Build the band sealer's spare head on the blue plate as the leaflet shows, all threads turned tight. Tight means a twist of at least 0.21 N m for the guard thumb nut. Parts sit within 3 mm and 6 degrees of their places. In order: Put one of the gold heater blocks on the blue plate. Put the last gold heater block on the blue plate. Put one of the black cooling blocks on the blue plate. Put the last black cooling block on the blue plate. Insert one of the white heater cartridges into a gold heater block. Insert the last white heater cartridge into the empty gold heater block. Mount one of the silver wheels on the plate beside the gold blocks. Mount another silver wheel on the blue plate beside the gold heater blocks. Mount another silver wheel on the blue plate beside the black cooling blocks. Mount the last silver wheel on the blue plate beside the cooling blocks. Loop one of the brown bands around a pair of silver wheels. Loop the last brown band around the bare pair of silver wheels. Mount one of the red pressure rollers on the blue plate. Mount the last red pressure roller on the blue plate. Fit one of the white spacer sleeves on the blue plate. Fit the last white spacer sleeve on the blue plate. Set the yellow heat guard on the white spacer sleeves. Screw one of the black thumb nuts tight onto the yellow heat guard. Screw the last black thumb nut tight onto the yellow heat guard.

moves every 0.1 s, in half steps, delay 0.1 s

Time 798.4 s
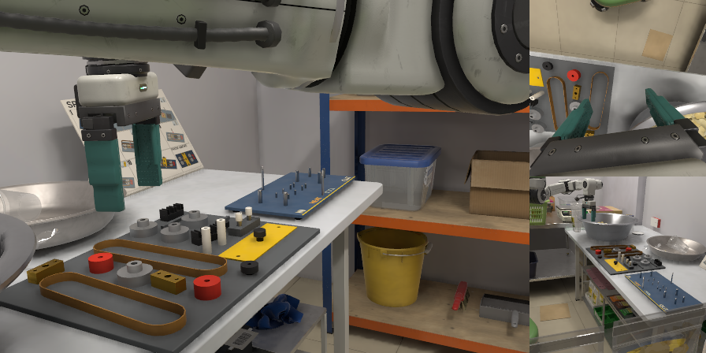C513 R465537383500600500484500401094e449487303

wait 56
B500496498
B500488493
B500478487
B501468482
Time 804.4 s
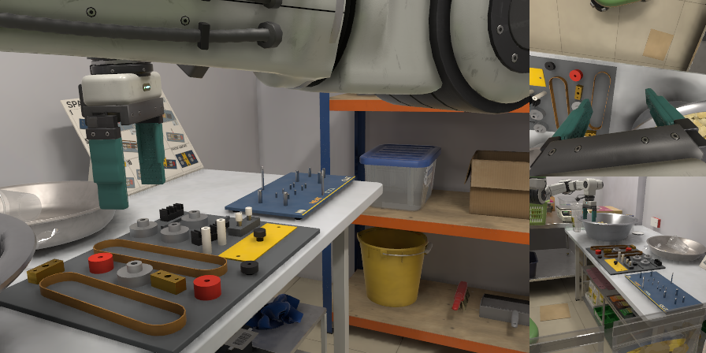C513 R466537387500600500483500401094e449487307

B501459477
B500451473
B500445469
B500441467
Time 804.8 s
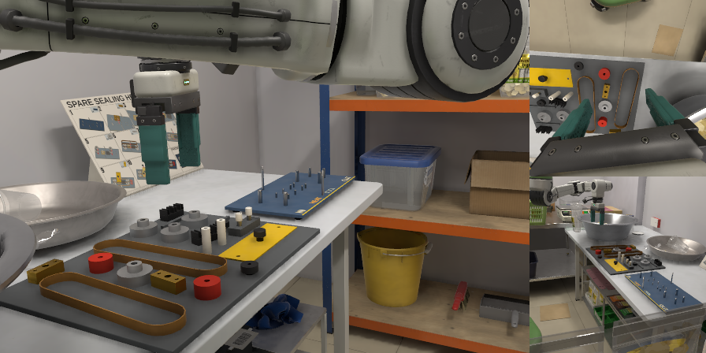C513 R474537415500600500476500403094e451487336

B500438465
B500438464
B500439465
B500442468
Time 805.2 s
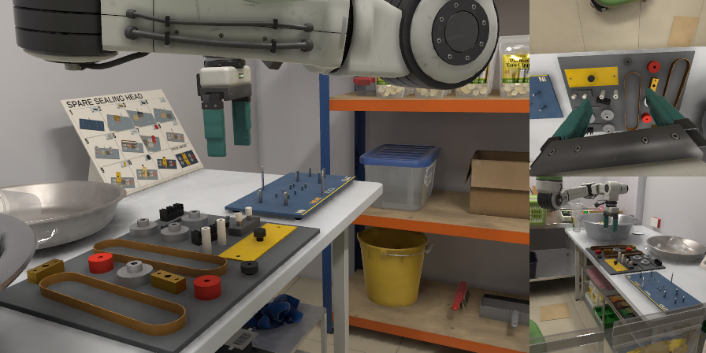C513 R490537457500600500466500406094e459487381

B500447470
B500454473
B500461478
B500470484
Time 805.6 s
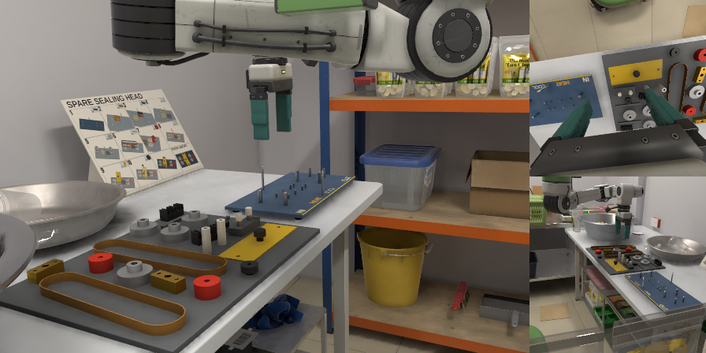C513 R508537492500600500457500410094e469487419

B500481489
B500492495
hold
hold
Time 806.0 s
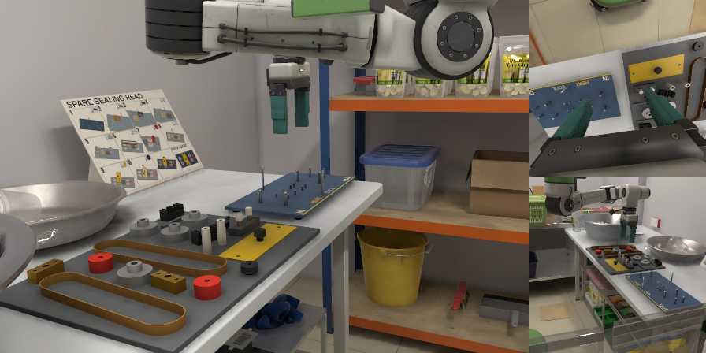C513 R515537504500600500454500411094e474487433

hold
hold
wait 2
Re500510504
Re498528506
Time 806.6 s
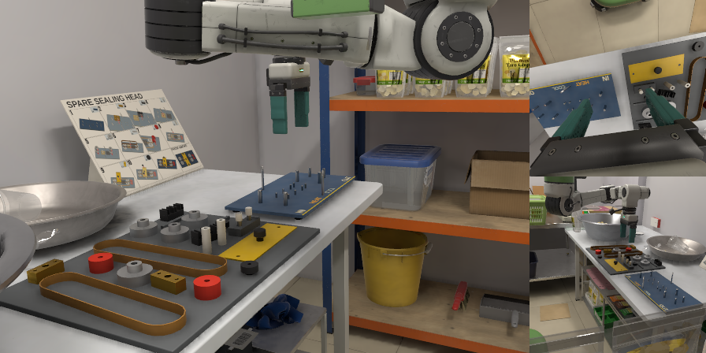C513 R515537504500600500454500411094e474487433

Re498540510
Re497540507
R494492489
R483484473e501492466
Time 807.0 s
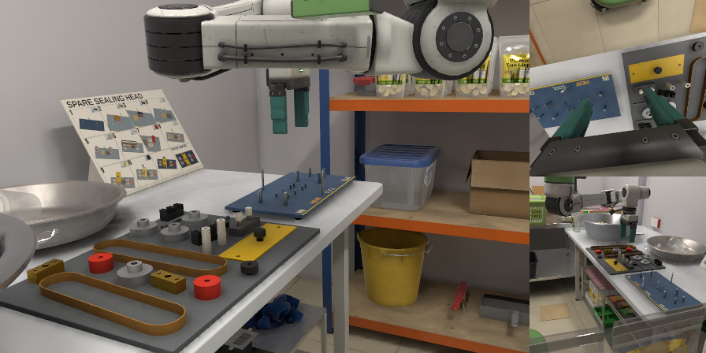C513 R515537504500600500454500411094e474494434

R466492451500502500500e505492431
R449510426500504500460e512526401
R439528409500506500460e521568383
R436540406500506500460e534572378
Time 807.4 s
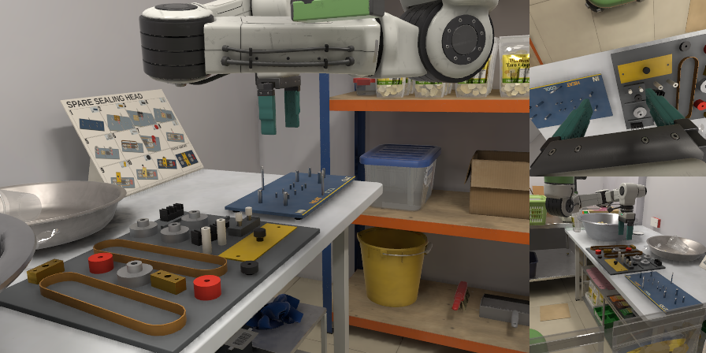C513 R508536494500600500453500412094e475496420

R436548406e545554378
R436550406499504502500e555528380
R437552408499506502460e561514387
R437552408500506500460e566506395
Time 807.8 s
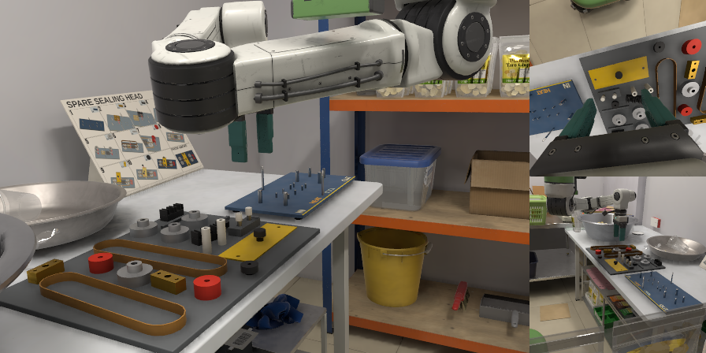C513 R494546473500600500450500414076e485508394

R437554408500506500468e567502409
R438552406499506502500e567504420
R437552408499506502500e565516434
R437552408e559520447
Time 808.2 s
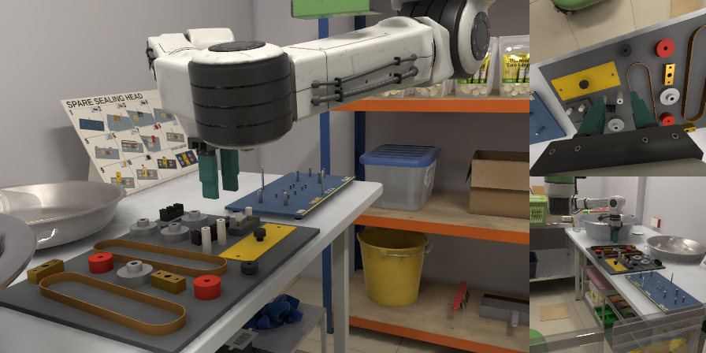C513 R481558453500600500446500416040e500510373

R438546411500504500500e553518457
R443540415500506500500e541512470
R455534433
R470530457499502502500
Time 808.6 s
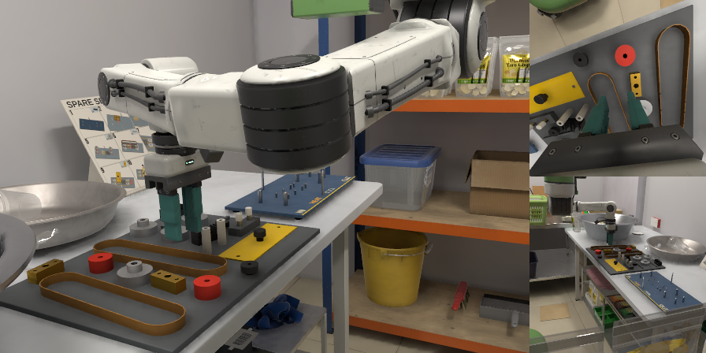C513 R468568433501600501443501418035e512514363

R485518479
R495506491
hold
hold
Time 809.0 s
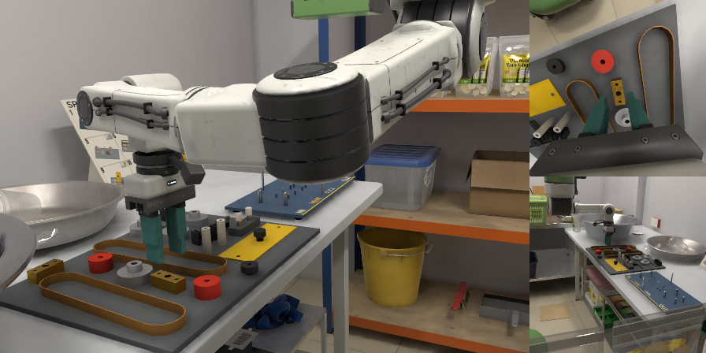C513 R463573427500600500442500419035e514515362

hold
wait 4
R499498502
hold
hold
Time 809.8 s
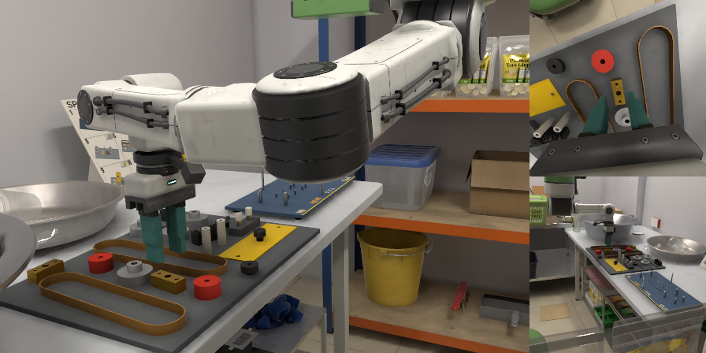C513 R463573427500600500442500419035e514515362

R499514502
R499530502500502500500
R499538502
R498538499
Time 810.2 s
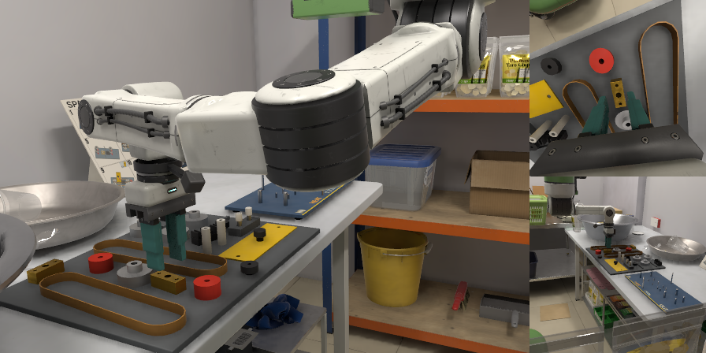C513 R463577427500600500441500419035e514517362

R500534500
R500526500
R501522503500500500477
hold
